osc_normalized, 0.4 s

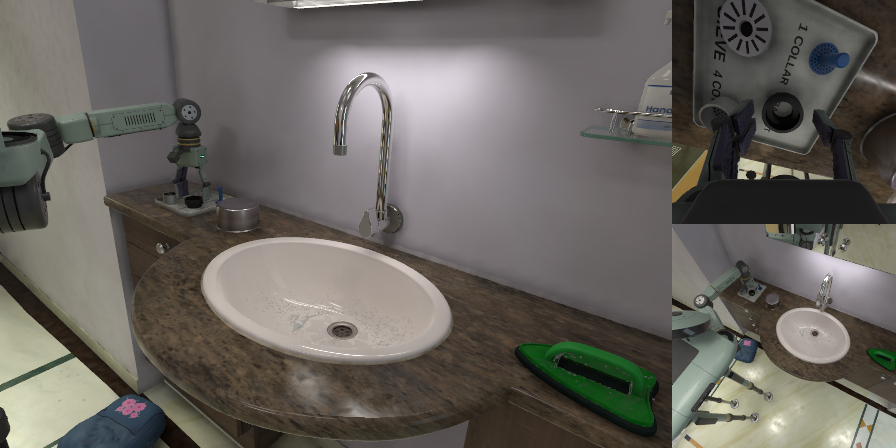R 731 246 885, 0 0 -100, 32 -95 0, 74. Base. Camera 66 -848 1269, 73 58 -36, 64 -77 4

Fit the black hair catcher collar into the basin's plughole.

[0.004, -0.003, -0.045, 0.000, 0.000, 0.000, -0.24, 0.000, 0.000, 0.000]
